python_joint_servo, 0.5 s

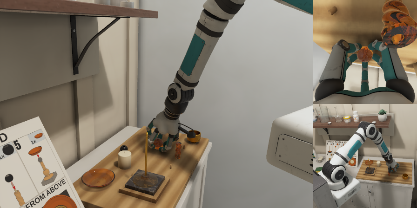R joints 0 58 96 -3 1 -60, 697 -1 49, 42 0 -91, 42 89 19, 41, tips 0 -27 147, 26 -8 147, 17 23 147, -17 24 147, -28 -9 146. Torso joints 807. Camera -20 587 502, 75 -59 -30, -61 -79 4
arm.servo_j([0.002, 1.018, 1.679, -0.054, 0.013, -1.046])
arm.gripper.move(0.041)
arm.move_thumb(0.000, -0.027, 0.147)
arm.move_index(0.026, -0.008, 0.147)
arm.move_middle(0.017, 0.023, 0.147)
arm.move_ring(-0.017, 0.024, 0.147)
arm.move_little(-0.028, -0.009, 0.146)
torso.move(0.807)

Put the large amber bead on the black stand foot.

arm.servo_j([-0.010, 0.946, 1.735, -0.080, 0.028, -1.017])
arm.gripper.move(0.023)
arm.move_thumb(0.000, -0.014, 0.141)
arm.move_index(0.006, -0.002, 0.137)
arm.move_middle(0.004, 0.006, 0.138)
arm.move_ring(-0.005, 0.006, 0.137)
arm.move_little(-0.009, -0.003, 0.138)
